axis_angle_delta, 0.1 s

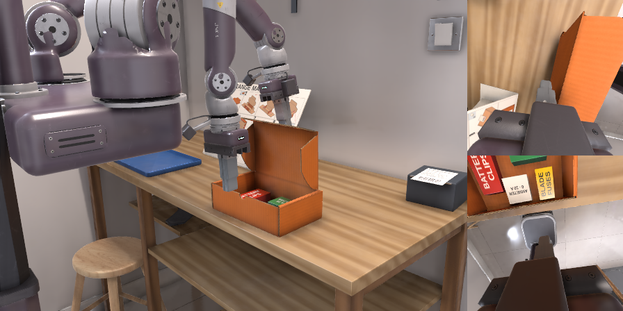R 323 -48 122, 2 -6 -100, 7 -100 6, 0. L 560 20 208, 9 -17 -98, -99 -6 -8, 0. Base. Camera -207 -747 428, 59 76 -26, 78 -62 -3

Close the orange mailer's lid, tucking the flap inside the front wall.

right position: 0.1 0.6 -0.2; rotation: 0.08 0.21 -0.97 1.4
left position: 0.0 0.0 0.0
base: 0.0 0.0 0.0
